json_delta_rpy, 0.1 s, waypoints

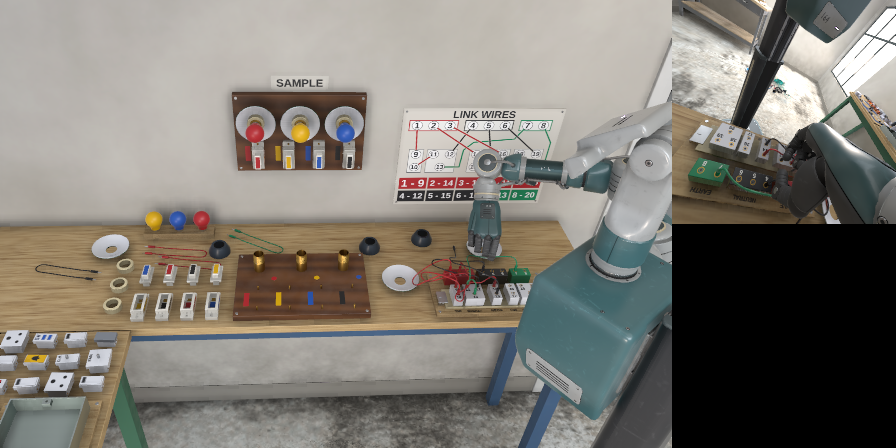R 402 -242 959, -12 -3 -99, -65 76 5, 4, tips 18 33 107, 18 62 108, 6 43 74, -10 40 66, -21 39 60. Base. Camera -187 760 1916, 59 -51 -63, -63 -78 3

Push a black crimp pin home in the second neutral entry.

{"arm": {"position": {"x": 80.6, "y": -39.9, "z": -30.4}, "rotation": {"roll": -5.7, "pitch": 7.2, "yaw": 22.2}, "grip": 0.06, "thumb": {"thumb_x": -0.1, "thumb_y": -0.1, "thumb_z": 0.0}, "index": {"index_x": -0.8, "index_y": -0.3, "index_z": -0.2}, "middle": {"middle_x": 0.0, "middle_y": 0.0, "middle_z": -0.1}, "ring": {"ring_x": 0.0, "ring_y": 0.0, "ring_z": 0.1}, "little": {"little_x": 0.5, "little_y": 0.1, "little_z": -0.7}}, "base": {"forward": 0.5, "left": 0.7, "turn_left": 0.0}}
